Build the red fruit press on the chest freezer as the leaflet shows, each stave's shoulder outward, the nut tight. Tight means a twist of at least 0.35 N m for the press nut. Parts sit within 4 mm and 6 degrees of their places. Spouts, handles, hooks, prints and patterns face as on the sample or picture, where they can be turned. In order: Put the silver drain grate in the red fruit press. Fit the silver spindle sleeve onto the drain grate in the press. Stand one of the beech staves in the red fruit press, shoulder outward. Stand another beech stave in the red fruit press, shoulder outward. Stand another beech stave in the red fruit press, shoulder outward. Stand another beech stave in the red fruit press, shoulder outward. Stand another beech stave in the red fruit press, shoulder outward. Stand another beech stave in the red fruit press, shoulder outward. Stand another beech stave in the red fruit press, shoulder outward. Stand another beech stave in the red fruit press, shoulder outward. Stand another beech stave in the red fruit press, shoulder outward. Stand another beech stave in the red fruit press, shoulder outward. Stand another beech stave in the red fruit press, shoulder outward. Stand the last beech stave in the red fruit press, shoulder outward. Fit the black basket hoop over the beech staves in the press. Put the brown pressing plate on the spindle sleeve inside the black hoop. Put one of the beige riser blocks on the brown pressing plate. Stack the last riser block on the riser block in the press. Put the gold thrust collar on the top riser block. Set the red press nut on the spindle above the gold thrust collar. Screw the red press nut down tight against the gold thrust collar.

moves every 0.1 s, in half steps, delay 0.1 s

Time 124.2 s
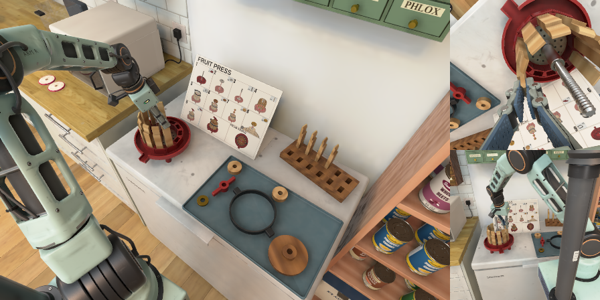C550 R446660411525595517445500584006e415549325

R500520500
R500512500
hold
hold
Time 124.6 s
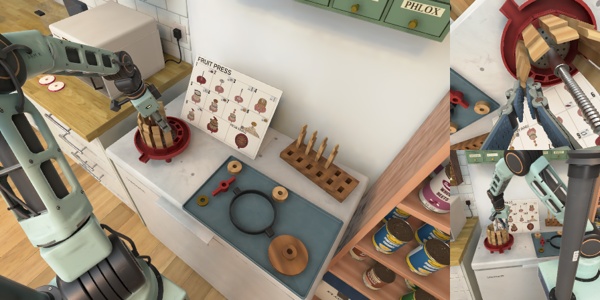C550 R446664411526595517445500584006e414551327

hold
hold
R500500500500500500514
hold
hold
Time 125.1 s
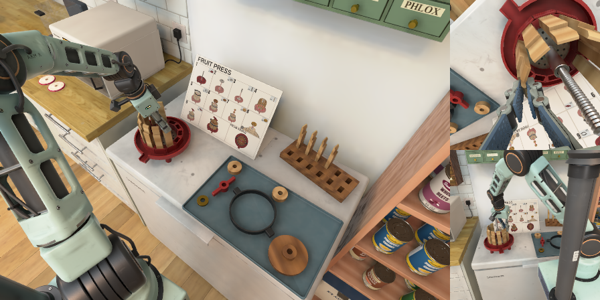C550 R446664411526595517445500584013e414551326

hold
R500494500
R500482500
R500468500
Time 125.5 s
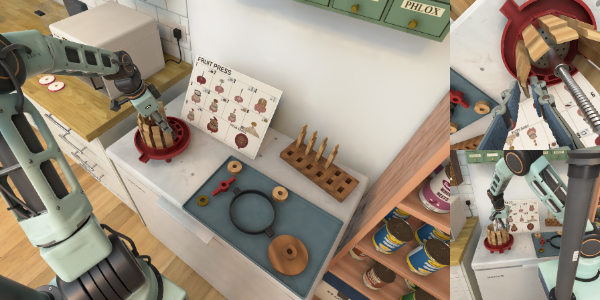C550 R446663411526595517445500584021e414551326

R502456500
R516458501
R536472501
R567486500
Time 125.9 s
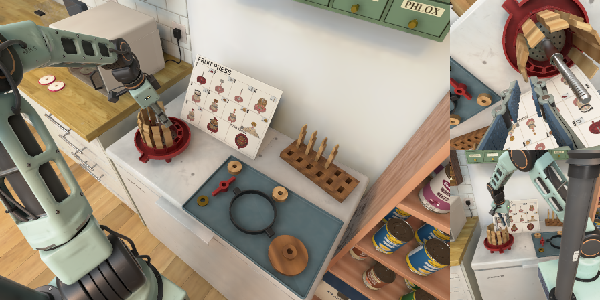C550 R448655411526595517445500584021e417548323

R596494499498498502500
R610500500498496502500
R618504500500494502500
R620506500500494502500
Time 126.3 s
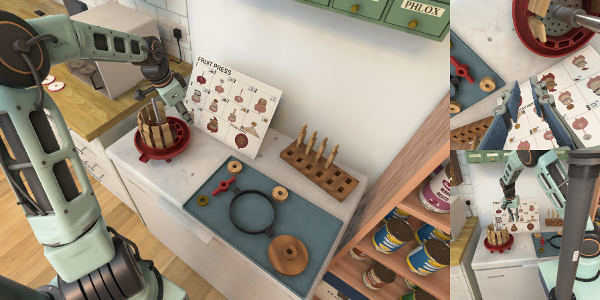C550 R469654411524596516443500582021e426546326

R623508499500494502500
R620508500
R618506500500496500500
R616506499498494500500e557518532
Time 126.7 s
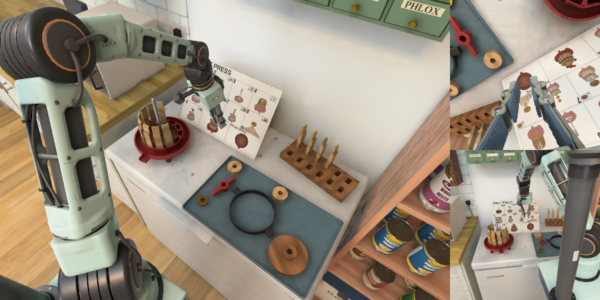C550 R495656411522596517440499580021e440547331

R622508501498494502500e563522533
R620508504500494502500e569526533
R621508507500494500500
R620508511500496500500
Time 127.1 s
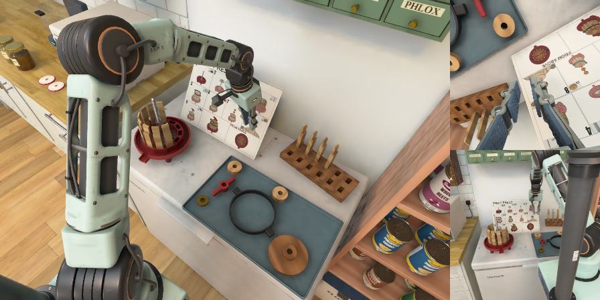C550 R522657411520597517437500577021e454551338

R617506516500496500500
R618506522500494500500
R615508526500494500500
R611508527500496500500
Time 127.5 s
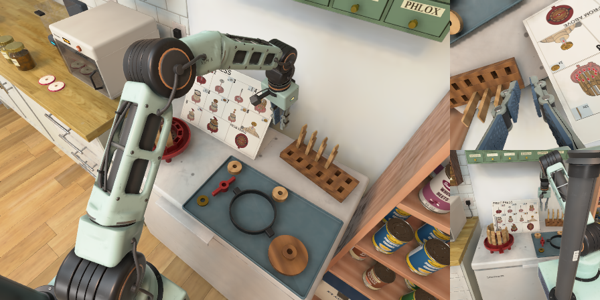C550 R548659414518597516434500575021e472562345

R598506528500496500500
R579504524500496500500
R552502517
R527498510
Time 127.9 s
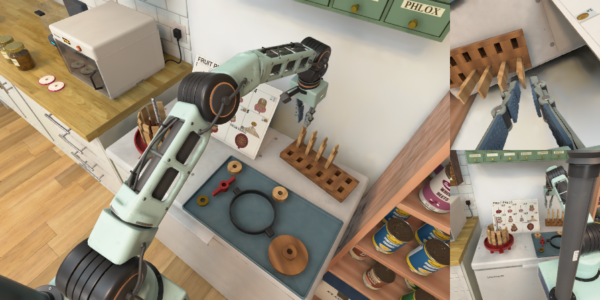C550 R567660419516598515432500573021e491580349

hold
R502500502
hold
hold
R500512500
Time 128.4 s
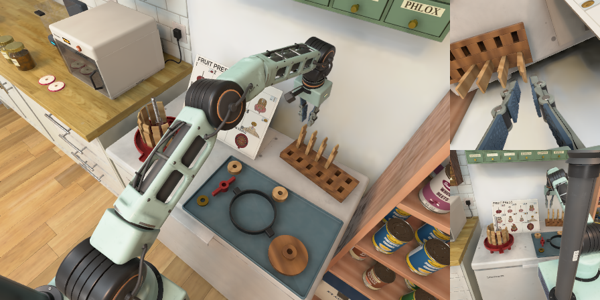C550 R569660420517597516432500573021e494584349

R502526502502498500500
R502536502
R500538500
R498534500
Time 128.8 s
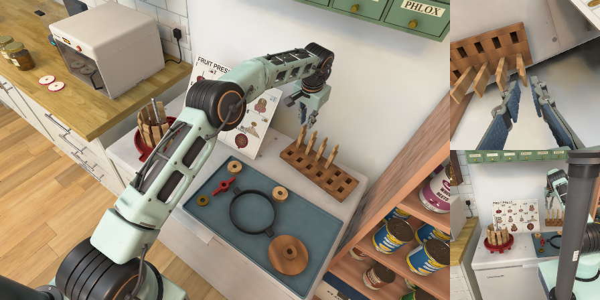C550 R570665420516597517431499572021e494585349

R498530500
R500518500
hold
hold
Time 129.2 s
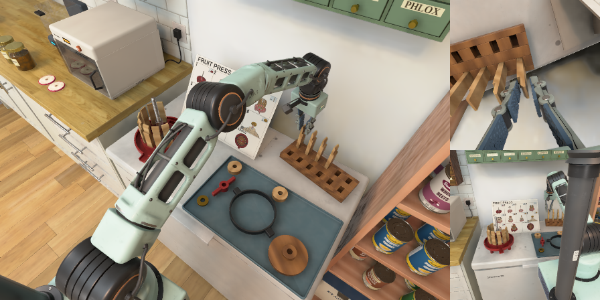C550 R569671420516597517431499572021e494586350

R500498500500500500479
hold
hold
hold
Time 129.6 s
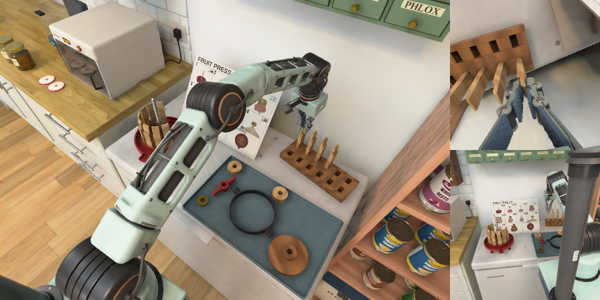C550 R569671420516597517431499572007e494586350

hold
hold
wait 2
R502486500
R500470500
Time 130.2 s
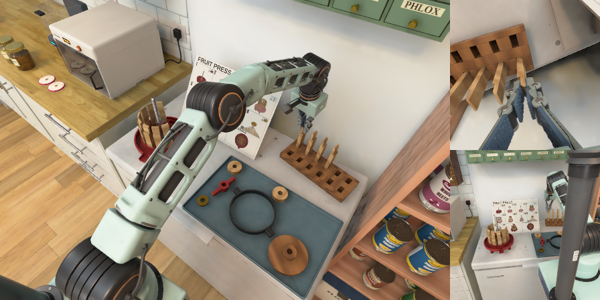C550 R569671420516597517431499572006e494586350

R496462497
R487466493
R463474480500496500500
R437480467498488500500
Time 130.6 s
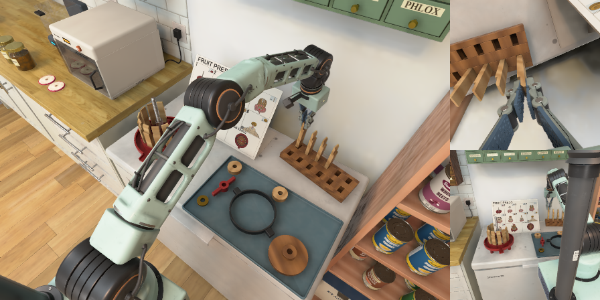C550 R568664420516597517431499572006e493582349

R409484455498474500500e431406467
R392488447498460500500e432402453
R382490447498450502500e443410441
R379492455498446502500
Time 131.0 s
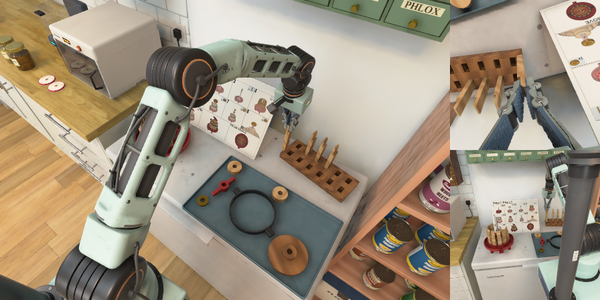C550 R550660411514597521418500558006e479562342

R373494472497444504500
R371492490497444504500
R375492511498444502500
R374492527498444502500
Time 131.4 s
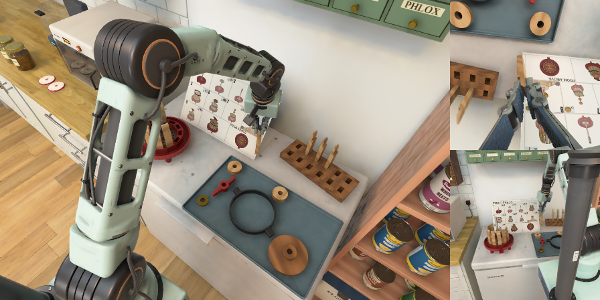C550 R523658405505597524402500520006e470548330

R379490540498444502500
R385490554500444502500
R388490557500446502500
R384492558500444500500
